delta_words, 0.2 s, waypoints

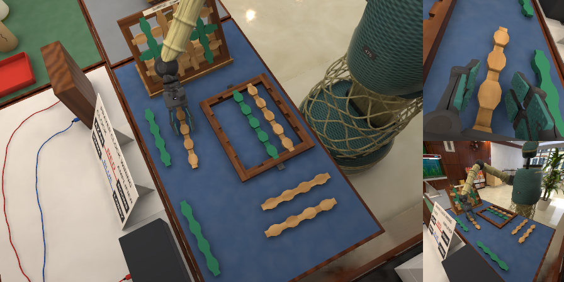R -178 1002 497, 20 64 -74, -96 -1 -27, 50. Camera 1036, -7 91 40, 100 7 0

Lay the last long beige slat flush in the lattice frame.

R down 1 close 40
